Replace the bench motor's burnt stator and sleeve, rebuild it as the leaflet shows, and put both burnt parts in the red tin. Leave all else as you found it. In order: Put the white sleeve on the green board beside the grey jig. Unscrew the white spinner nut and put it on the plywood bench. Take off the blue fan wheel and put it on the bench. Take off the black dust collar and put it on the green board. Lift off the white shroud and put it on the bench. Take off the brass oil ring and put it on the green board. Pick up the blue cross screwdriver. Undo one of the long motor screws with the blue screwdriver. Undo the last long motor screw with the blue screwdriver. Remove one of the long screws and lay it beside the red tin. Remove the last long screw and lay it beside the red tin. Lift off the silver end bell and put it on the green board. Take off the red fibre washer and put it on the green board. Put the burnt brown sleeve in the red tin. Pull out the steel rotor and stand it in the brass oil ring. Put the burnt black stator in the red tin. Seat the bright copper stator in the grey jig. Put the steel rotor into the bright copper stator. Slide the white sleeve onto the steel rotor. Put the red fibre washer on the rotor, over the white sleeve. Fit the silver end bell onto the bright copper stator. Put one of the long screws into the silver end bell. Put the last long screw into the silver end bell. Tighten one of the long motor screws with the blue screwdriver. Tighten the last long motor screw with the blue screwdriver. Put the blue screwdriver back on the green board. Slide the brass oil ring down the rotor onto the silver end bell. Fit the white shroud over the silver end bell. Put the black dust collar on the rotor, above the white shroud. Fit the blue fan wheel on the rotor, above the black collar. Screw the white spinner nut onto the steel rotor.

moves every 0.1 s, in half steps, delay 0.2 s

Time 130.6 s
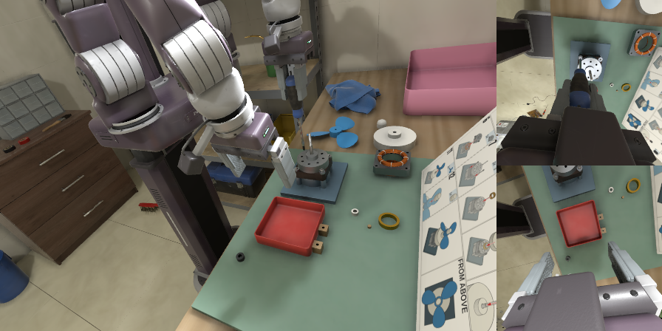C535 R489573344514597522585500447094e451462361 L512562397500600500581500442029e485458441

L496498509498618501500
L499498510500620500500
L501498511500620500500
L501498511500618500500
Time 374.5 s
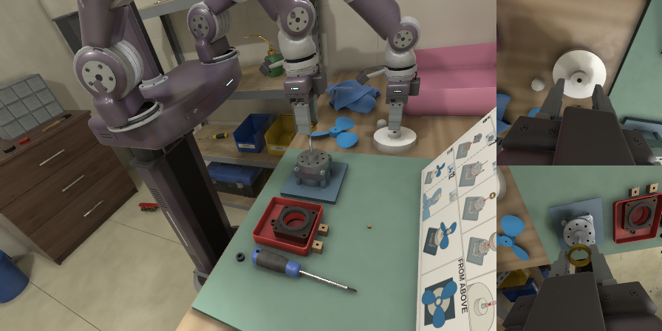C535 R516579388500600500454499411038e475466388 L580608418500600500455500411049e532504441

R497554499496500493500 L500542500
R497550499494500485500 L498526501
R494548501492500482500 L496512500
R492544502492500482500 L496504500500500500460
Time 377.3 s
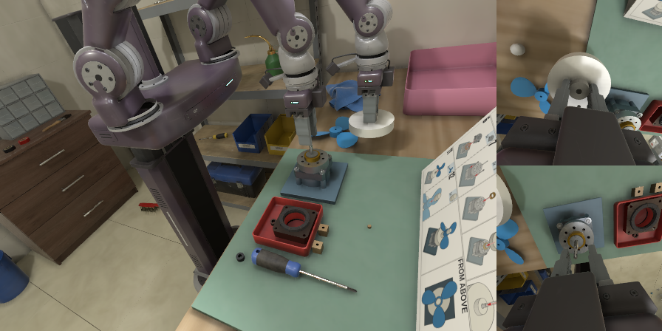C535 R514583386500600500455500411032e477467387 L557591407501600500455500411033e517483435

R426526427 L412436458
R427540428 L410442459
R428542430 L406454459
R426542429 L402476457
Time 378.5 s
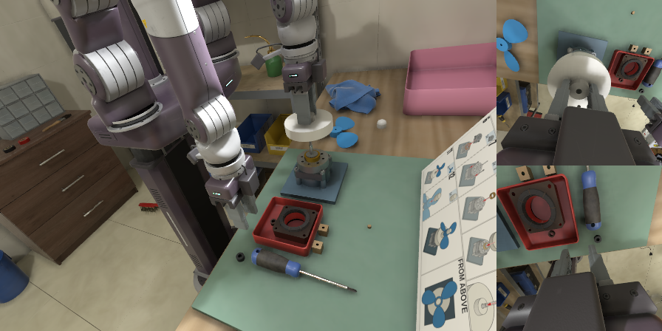C535 R473600343500600501455501411032e464474351 L517573388500600500455500411033e491466430

R487524493
R498506504 L498498504
hold
hold
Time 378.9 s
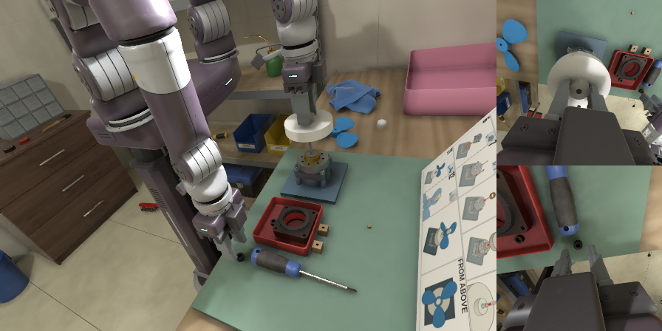C535 R466611337500600501455501411032e464483340 L517573388500600500455500411033e491466430

hold
hold
hold
L500498504
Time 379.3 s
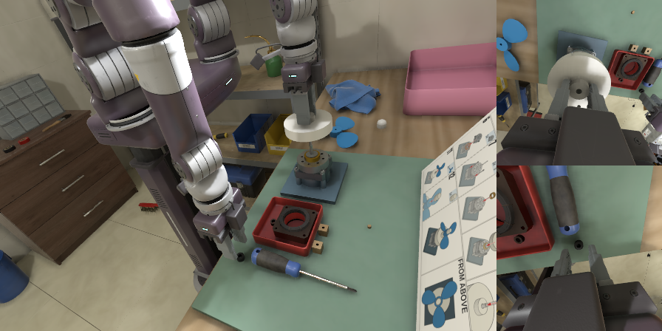C535 R466611337500600500455500411032e464484340 L517573388500600500455500411033e491466430

R500498504
L498498505
hold
hold
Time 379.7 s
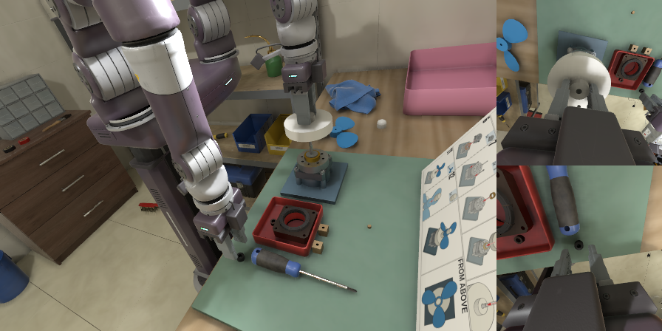C535 R466611338500600500455500411032e464484340 L517573388500600500455500411033e491466430

hold
L499510503
L499524503
L499532503
L501530502
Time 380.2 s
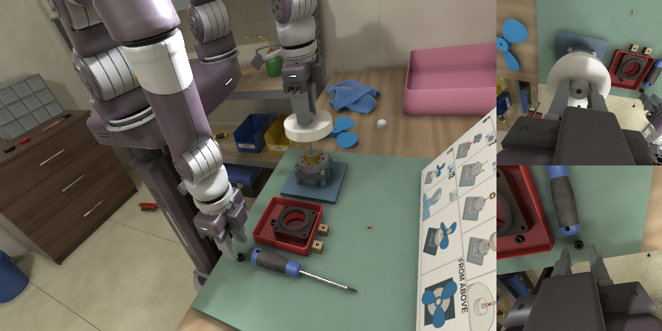C535 R466611338500600500455500411032e464484340 L517574388500600500455500411033e491466430

L499520503
L499512503
R499498503 L499508503
L499510503
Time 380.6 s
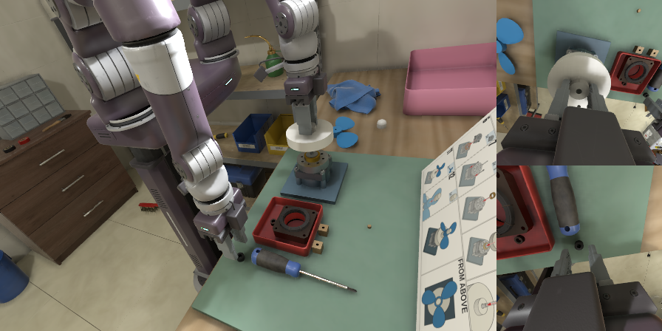C535 R466611337500600500455500411032e464484340 L517580388500600500455500411033e493470427

hold
L499502503
hold
hold
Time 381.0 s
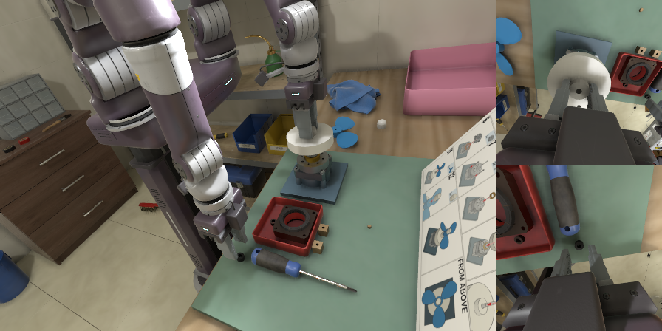C535 R466611337500600500455500411032e464484340 L517582388500600500455500411033e493471426

R499522503 L499520503
R499544503 L499542503
R499542503 L499554503
R500526500 L498552501
R499512503 L498538504
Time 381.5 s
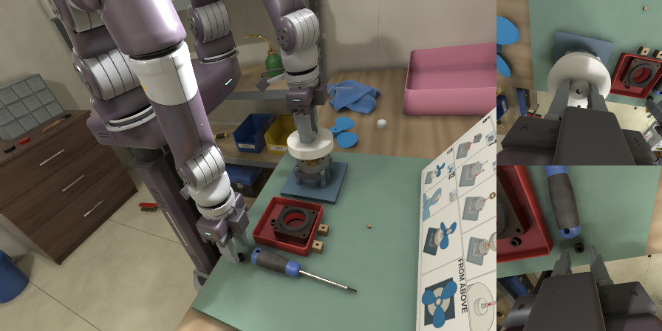C535 R466616338500600500455500411032e466489338 L517587388500600500455500411033e495474424

R498504504499500498468 L498522504
L499516503
L498518504
hold
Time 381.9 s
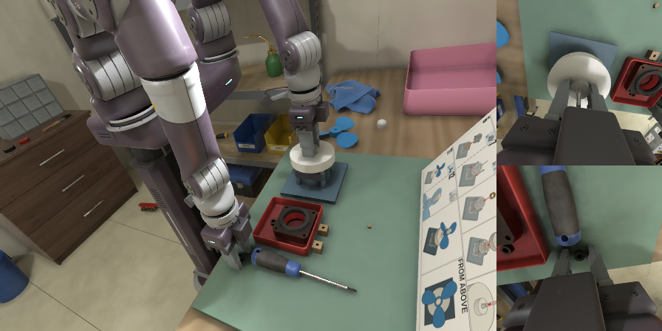C535 R466620338500600500455500411017e467493337 L517595388500600500455500411033e497480421

L498518505
hold
hold
hold
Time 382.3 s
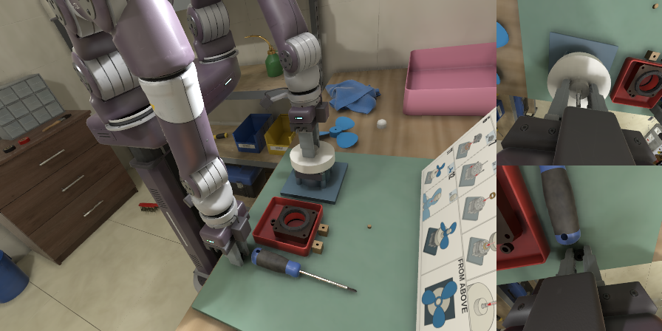C535 R466620338500600500455500411017e467493337 L517596388500600499455500411033e497480421

hold
R503498501
hold
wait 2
L498504505
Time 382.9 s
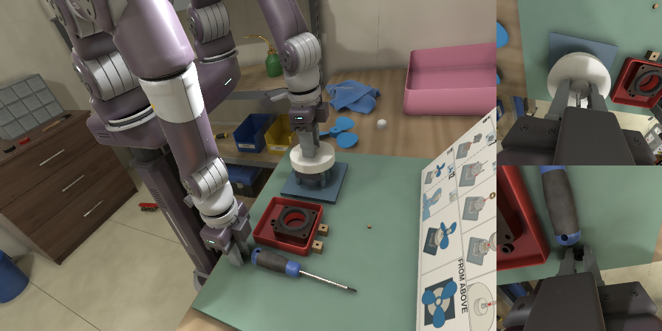C535 R466620338500600500455500411017e467493337 L517596388500600499455500411033e497480421

L498494505
L498492505
hold
hold
R498472504 L498492505500500500511
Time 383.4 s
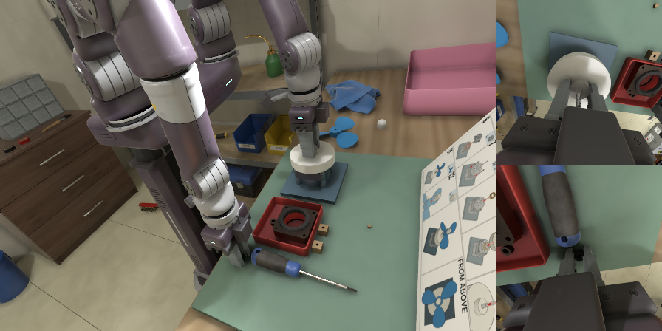C535 R466620337500600500455500411017e467493337 L517596388500600500455500411033e496480421

R499448503
R499438503
R502442508 L499492503
R523440524 L500464500
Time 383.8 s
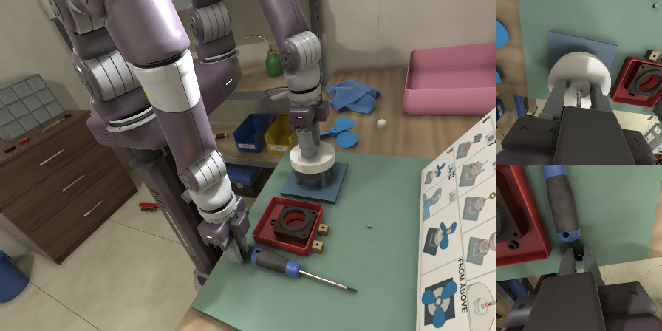C535 R466615337501600500455500411017e465487339 L517595388500600500455500411044e496479422

R544442546 L500432500
R560446565 L499414503
R566452573 L500416509500500500506
R569456574 L514450533500504500500
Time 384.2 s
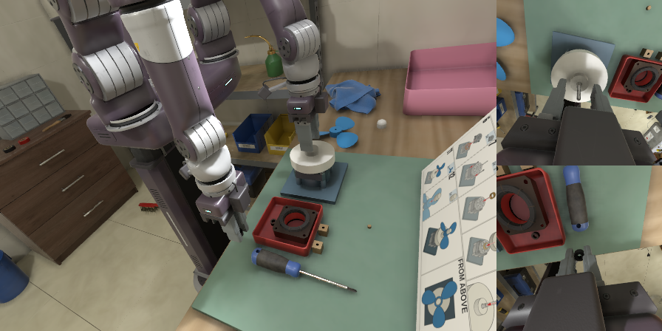C535 R472601343500600500455500411017e467473352 L517585388500600500455500411044e493471426

R573456572e514470582 L530486557503508501500
R574456573e507474577 L540516574503510501500
R572458574 L542534578500510500500
R570458575 L539544577500510500500
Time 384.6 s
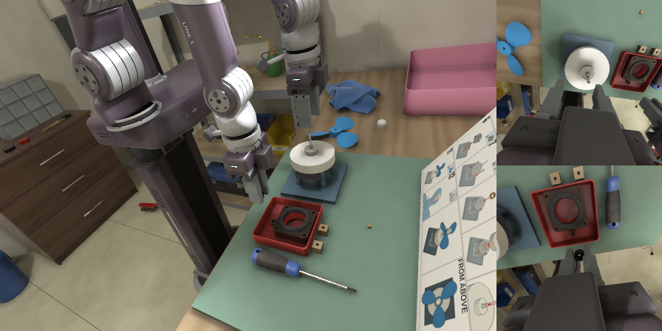C535 R485593356500600499455499411017e470468364 L520577394500600500452500412050e494467432

R570458575 L539548577502510499500
R568456576e502492531 L539550577502510499500e548520516
R567460574504500500500e507494544 L539550577501510497500
R570474575e519506542 L538548575501510497500
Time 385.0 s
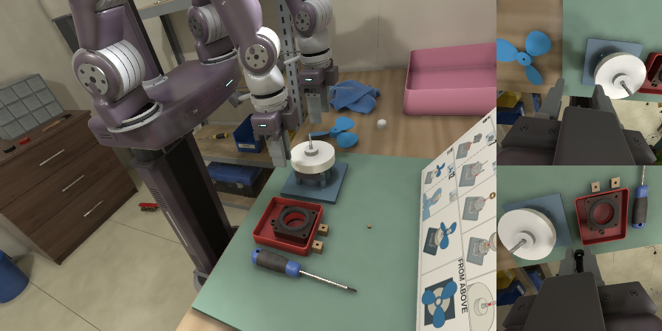C535 R500584371500600498455498411017e471464378 L529586410499600500446499416050e501470437

R568490572e529516539 L539550577502510499500
R543500547 L540550574500510500500
R515500519 L540550574499510498500
L538548575501510497500
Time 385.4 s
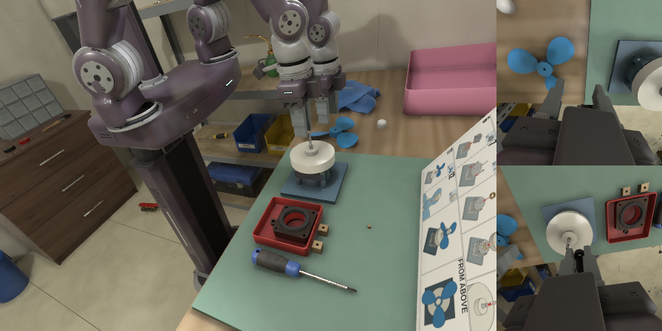C535 R514579385499600499455499411017e475464387 L537596425499600500440499420050e512476442

L535544570502510496500
L520528544
L507512517502504499500
L499500503
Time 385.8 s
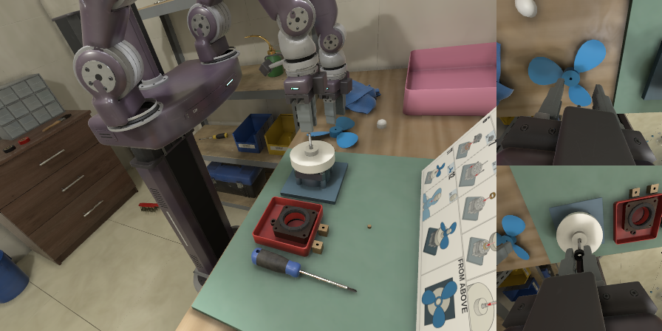C535 R516579388500600500455500411017e476465388 L546606440499600499434499425050e522484450

hold
hold
R498498501
hold
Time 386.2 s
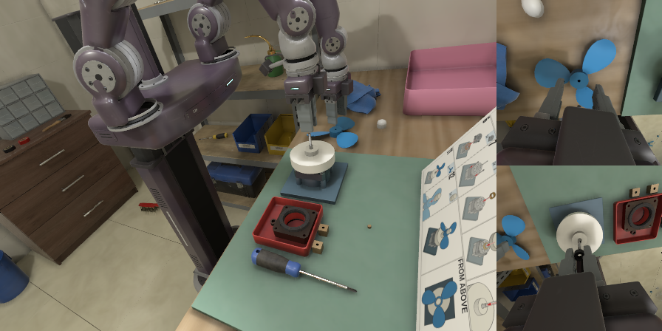C535 R516579388500600500455500411017e476465388 L547608443500600500433500426050e523485451

R497500499 L499498498
R495500498
L496498498
hold
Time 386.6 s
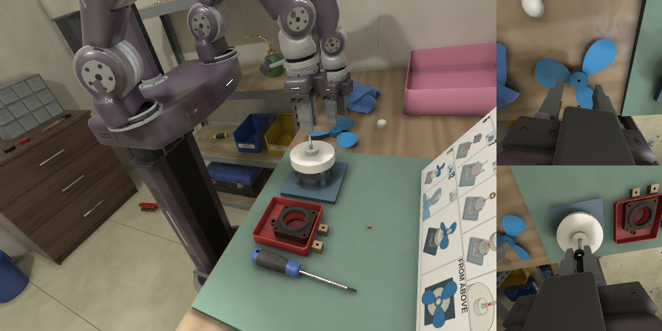C535 R516579388500600500455500411017e476465388 L547608443500600500433500426050e523485451

hold
R498504501
R498512501
R497512499
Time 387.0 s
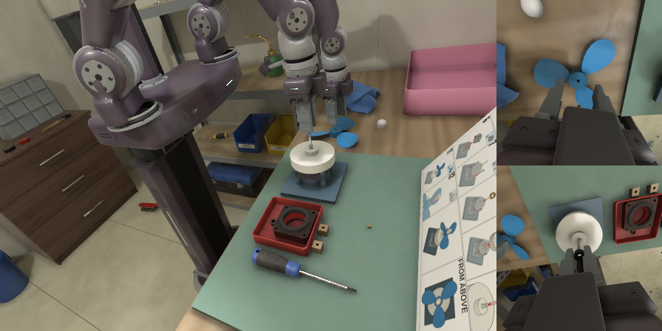C535 R516579388500600500455500411017e476465388 L547608442500600500433500426050e523485451

R497510499
R497510499
R496512500
R496508500
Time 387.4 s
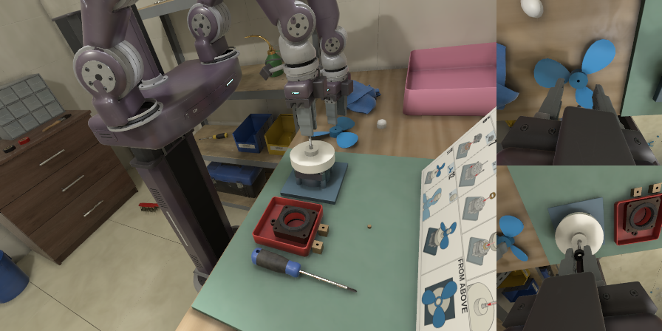C535 R516582388500600500455500411017e477466388 L547608442500600500433500426050e523485451

hold
hold
R498514501 L498532501500498500500
R497528499 L500562500
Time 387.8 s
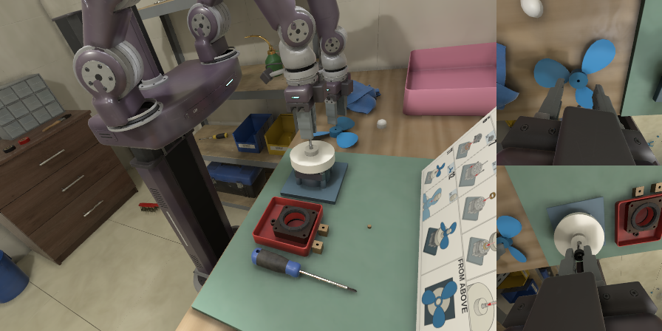C535 R516584388500600500455500411017e478468388 L547608442500600500433500426050e523485451

R499536498 L500558500
R500534500 L500532500499500498500
R498526501499500498500 L498512501
R496518500
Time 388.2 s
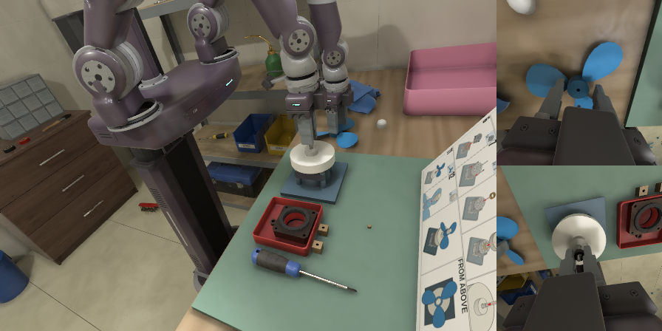C535 R516589388500600500455500411017e481471388 L547618442499600500434500425050e526493450

hold
R497502499 L499498498
hold
L497500499500500500460
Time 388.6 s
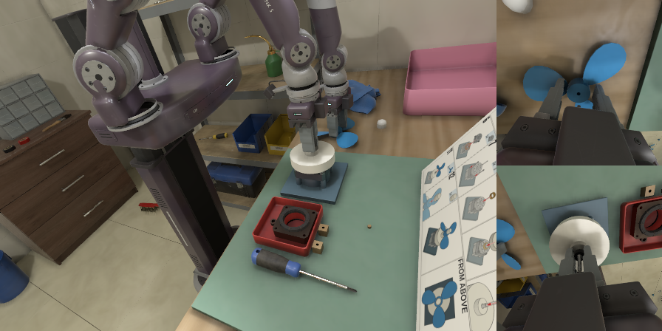C535 R516593388500600500455500411017e483474388 L547619443500600500434500425050e527495450

L497498499500500500460
L498498501500500500460
L498498501500500500490
L497498499500500500490
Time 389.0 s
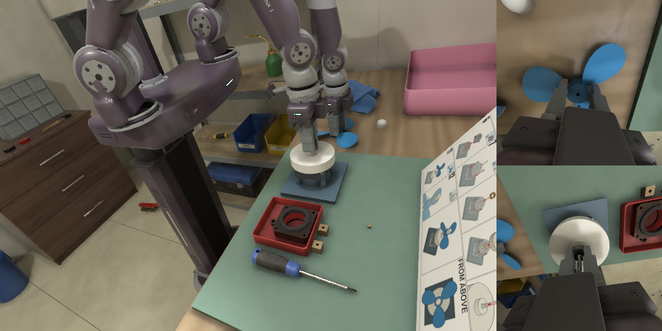C535 R516593388500600500455500411017e483474388 L547619442500600500434500425039e527495450

L497498499500500500490
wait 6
R497500499
hold
hold
R497500499500500500510
R497500499500500500509
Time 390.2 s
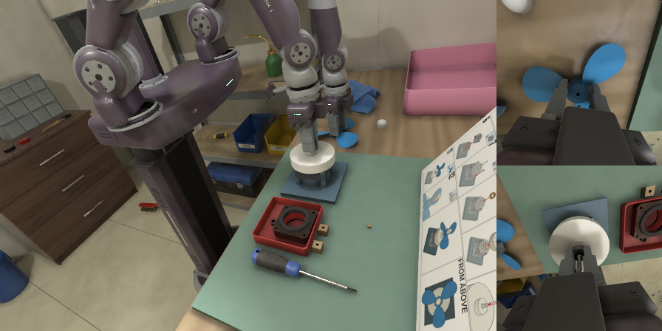C535 R516593388500600500455500411017e483474388 L547619443500600500434500425039e527495450

hold
hold
L498486501
L497466499
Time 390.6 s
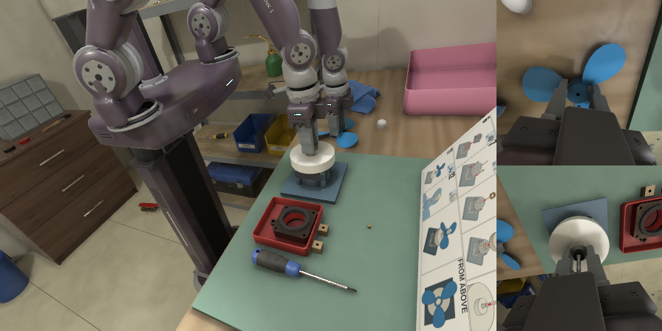C535 R516593388500600500455500411026e483474388 L547619442500600500434500425039e527495450

R497482499 L492446486
R497452499 L479430463
R497430499 L470426443
R497422499 L462428432
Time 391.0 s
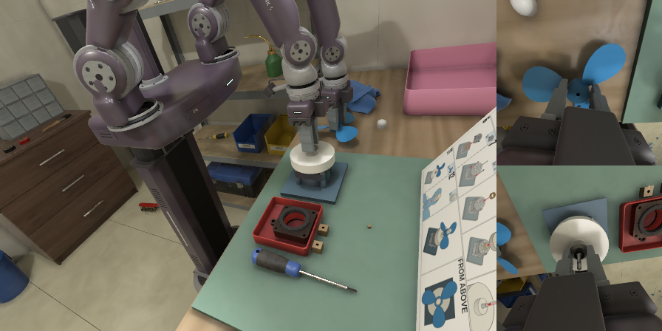C535 R516591388500600500455500411026e482473388 L546612441500600500434500425039e525490450

R483436487 L460432426
R461462464 L460434426
R442488446 L462434425
R431504435 L459434424
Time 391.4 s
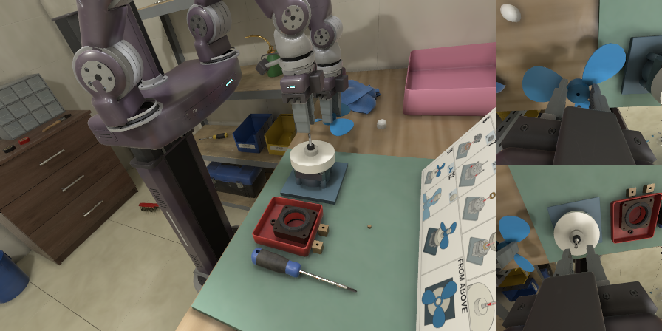C535 R514577386501600500455500411026e474464388 L539597427500600500434500425039e514477443

R428512433 L459434424
R427516431 L459434424
R427516431 L458440422
R426516434 L458448418
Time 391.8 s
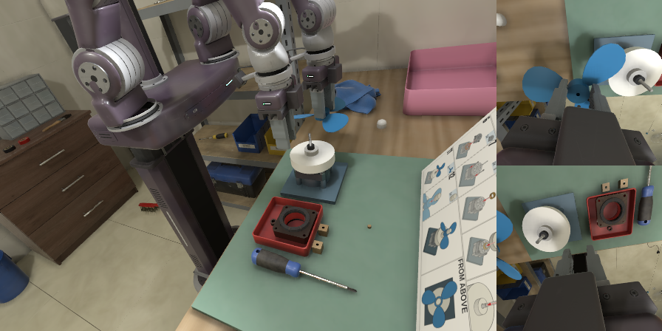C535 R500578373501600501455501411026e468460381 L531583411500600500434500425039e503469438

R425516432 L456468414
R425516432 L454494411
R440512447 L461508428
R469506474 L478506462
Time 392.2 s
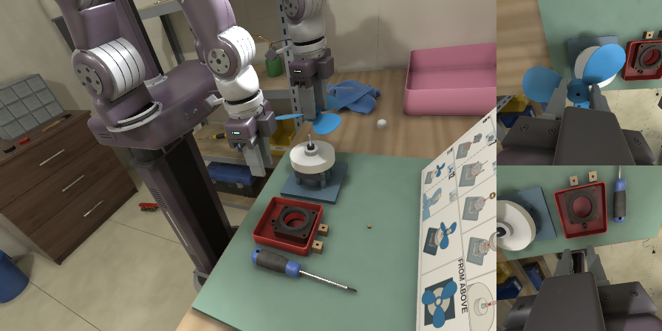C535 R483582357501600501455501411026e461459368 L521575391500600501434500425039e494466430

hold
hold
hold
hold
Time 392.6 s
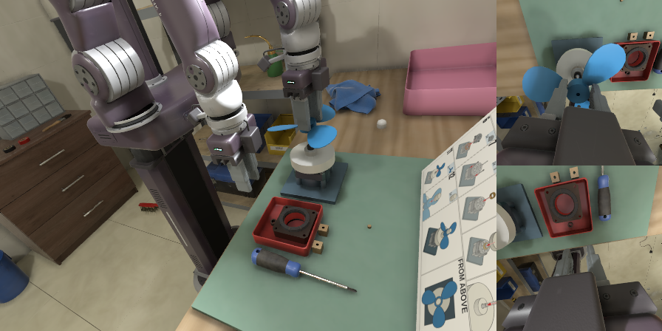C535 R479583353500600501455501411026e460460366 L518576386500600500434500425039e493468428

L498506501
L498512501500502500500
L499512503
L499508503
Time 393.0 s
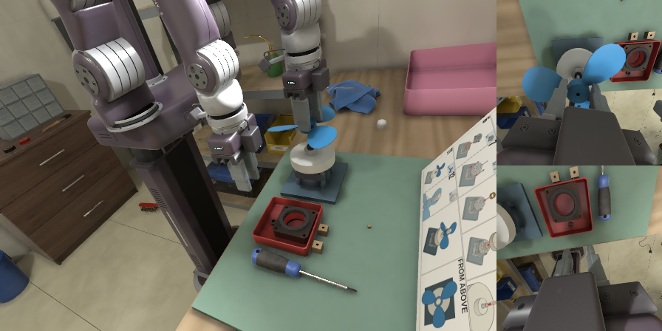C535 R479583353500600500455500411026e460460366 L518577386500600500434500425039e493468428

L499510503
L499512503
hold
hold
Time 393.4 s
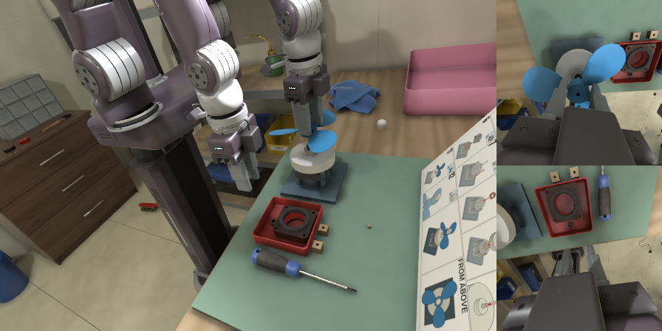C535 R479583354500600500455500411026e460460366 L518579386499600500433500426039e493470426

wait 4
L499498503
hold
hold
L499520503
L499540503
L499540503
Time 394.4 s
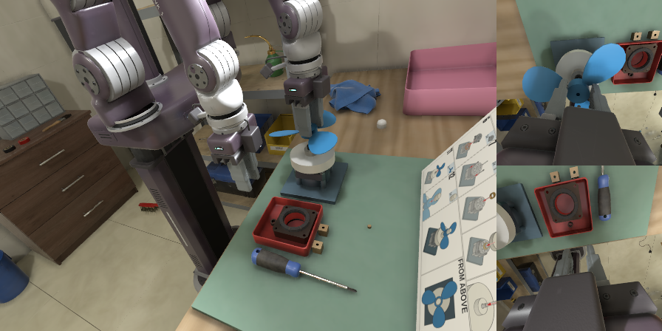C535 R479583353500600500455500411026e460460366 L518580387500600500433499426039e494471426

L499526503
L499516503499500498500
L498520504
hold
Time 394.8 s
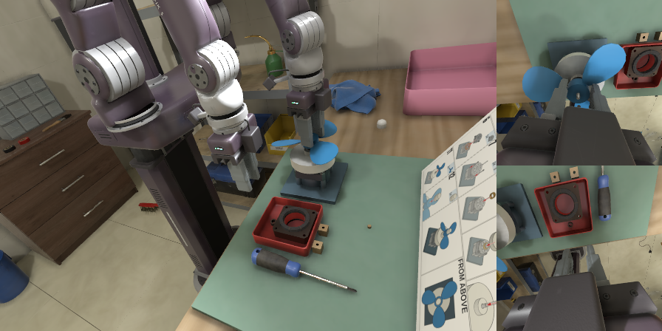C535 R479583353500600500455500411026e460460366 L518587387499600500433500426039e496475423

hold
L498504504
L498492504
L498490504
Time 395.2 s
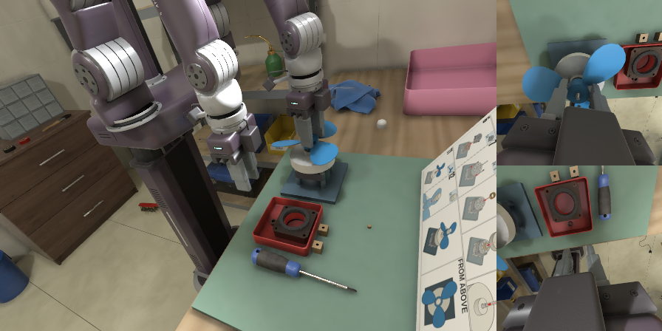C535 R479583354500600500455500411026e460460366 L518587386500600500433500426039e496475423

hold
L498492504
hold
L499492503501500502510
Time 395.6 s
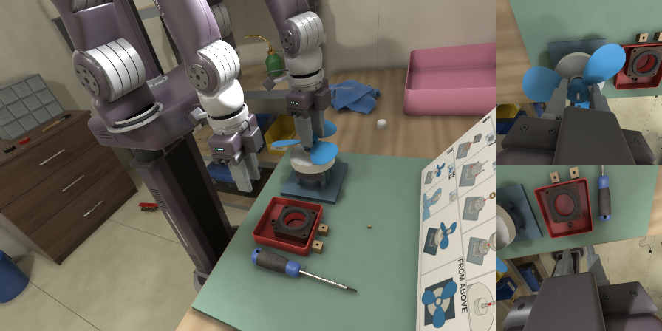C535 R480583353500600500455500411026e460460366 L518587387500600500433500426039e495474424

L499492503501500502509
hold
hold
L499496503
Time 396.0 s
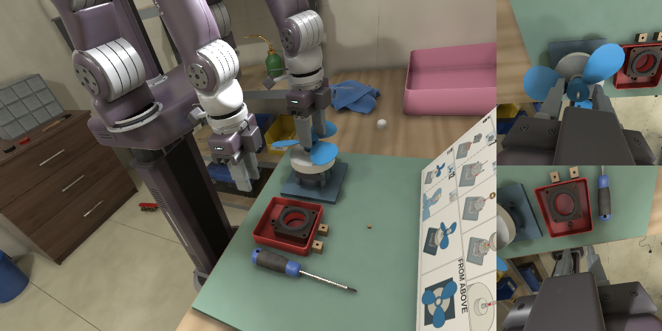C535 R479583353500600500455500411026e460460366 L518586387500600500433500426048e495474424

L499480503
L504462507500498500494
L527460528500496500500
L555470552500494500500
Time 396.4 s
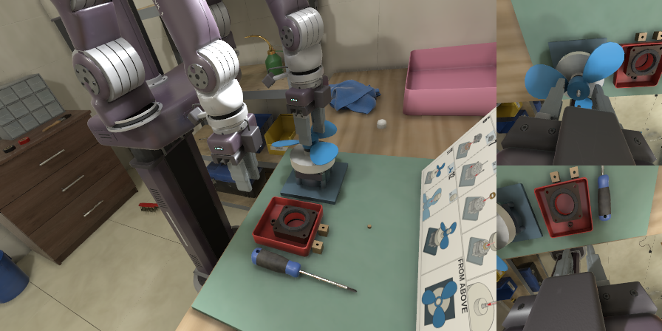C535 R479583353500600500455500411026e460460366 L518584387500600500433500426048e495473425

L572490570502492499500
L581504574502490499500
L582514576502490499500
L582520576502490499500
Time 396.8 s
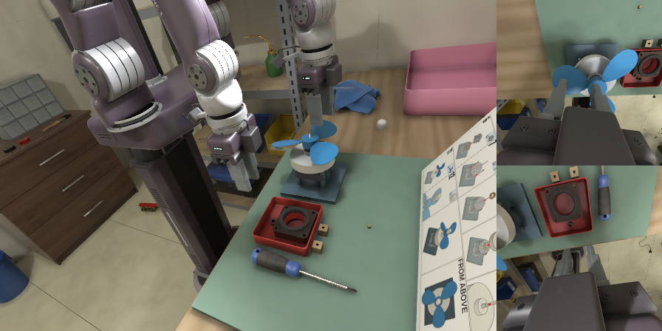C535 R479583354500600500455500411026e460460366 L528578396500600500436500423042e499469432

L579528575501490497500
L578534573501490497500
L575540572502490499500
L576544570500490500500
